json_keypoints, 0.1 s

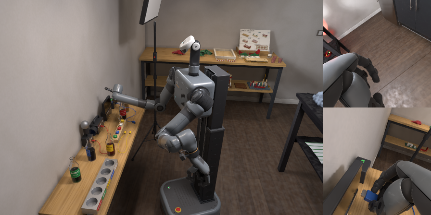R 512 -533 138, 32 -17 -93, -48 -88 0, 11, tips 17 32 123, 25 63 125, 6 57 124, -13 42 56. L 258 581 250, 26 3 -96, 85 -49 22, 10, tips 17 -28 108, 26 -65 109, 6 -44 75, -13 -41 67. Base. Camera 630 1294 1084, -24 -84 -49, -96 28 1
{"right": {"points": [474.3, -512.5, 249.6, 519.9, -519.3, 137.7, 505.0, -546.5, 137.6], "thumb": [16.5, 32.3, 123.2], "index": [24.9, 62.6, 124.9], "middle": [5.6, 57.0, 123.9], "ring": [-13.5, 41.8, 56.5]}, "left": {"points": [226.3, 577.2, 366.0, 270.6, 574.0, 253.5, 245.5, 588.4, 247.1], "thumb": [17.0, -28.2, 107.8], "index": [25.6, -64.6, 108.9], "middle": [5.6, -44.0, 74.6], "ring": [-13.1, -40.5, 66.6]}, "base": [0.0, 0.0, 0.000]}

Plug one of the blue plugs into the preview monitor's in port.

{"right": {"points": [497.2, -517.3, 224.8, 524.4, -523.5, 107.7, 514.9, -541.1, 108.1], "thumb": [18.9, 52.0, 116.5], "index": [24.0, 52.2, 121.7], "middle": [5.6, 48.9, 120.0], "ring": [-13.3, 41.8, 56.4]}, "left": {"points": [226.8, 577.2, 365.5, 271.1, 574.0, 253.1, 245.7, 588.5, 246.7], "thumb": [16.9, -28.1, 107.8], "index": [25.5, -65.0, 108.5], "middle": [5.6, -44.0, 74.2], "ring": [-13.3, -40.9, 66.5]}, "base": [-0.1, 0.0, 0.000]}
